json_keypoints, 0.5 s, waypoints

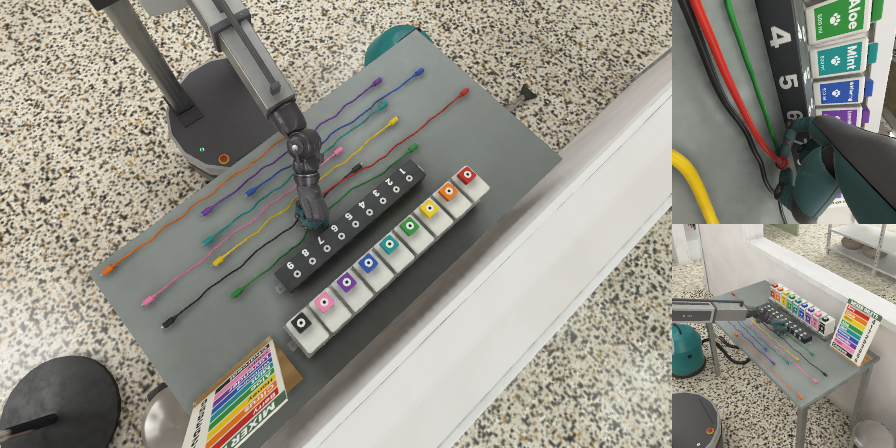R 791 -127 6, 7 -63 -77, 99 11 0, 0, tips 14 38 103, 27 58 101, 7 31 71, -8 28 65, -17 31 57. Base. Camera 1037 -233 948, -20 18 -96, 61 79 2
{"arm": {"points": [782.5, -51.3, 98.6, 781.0, -128.0, 5.8, 800.9, -125.9, 5.9], "thumb": [13.6, 38.2, 103.3], "index": [26.8, 57.6, 101.4], "middle": [6.5, 31.4, 71.5], "ring": [-7.9, 28.3, 65.4], "little": [-16.6, 30.8, 57.1]}, "base": [0.0, 0.0, 0.000]}

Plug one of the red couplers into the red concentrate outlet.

{"arm": {"points": [784.5, -39.0, 170.6, 785.6, -112.4, 75.2, 805.5, -110.9, 76.4], "thumb": [19.2, 52.7, 93.9], "index": [21.2, 47.7, 96.5], "middle": [6.5, 32.0, 70.8], "ring": [-8.0, 28.3, 63.6], "little": [-15.9, 31.1, 57.2]}, "base": [-0.1, 0.0, 0.000]}
